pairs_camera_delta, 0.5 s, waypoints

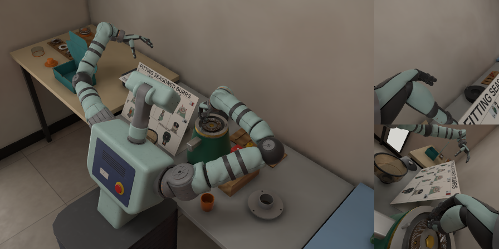R 73 -20 1502, 0 75 66, -48 -58 66, 1, tips 12 32 105, 20 45 105, 6 47 105. L -219 -365 1761, 51 82 27, -83 55 -9, 81, tips 13 10 103, 18 -89 104, 3 -89 105. Base. Camera 1193, 1 -76 -66

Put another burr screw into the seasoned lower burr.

R: position x=-1 y=+2 z=+2 rotation rx=-0.1 ry=+0.2 rz=-0.1 grip=-1 thumb thumb_x=+0 thumb_y=+5 thumb_z=-1 index index_x=+0 index_y=-3 index_z=+0 middle middle_x=+0 middle_y=-2 middle_z=-1 | L: position x=+0 y=+0 z=-1 rotation rx=-0.4 ry=+0.2 rz=+0.0 | base forward=+0 left=+0 turn_left=+0.0
